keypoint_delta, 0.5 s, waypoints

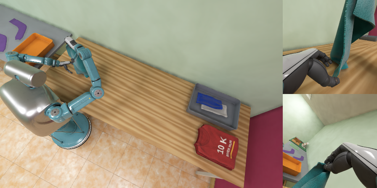R -481 825 803, -51 68 52, -48 -73 49, 0, tips 16 37 125, 22 52 126, 5 50 125. L -585 1227 841, 60 70 -39, -65 14 -75, 51, tips 16 -14 125, 21 -79 125, 4 -80 125. Base. Camera 1296, 7 90 44, 100 -8 0

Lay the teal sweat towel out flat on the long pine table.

R500500500t503531486i497477489m500491495 L521520479519496519491503499t500491500i500509500m500507500 B500500500
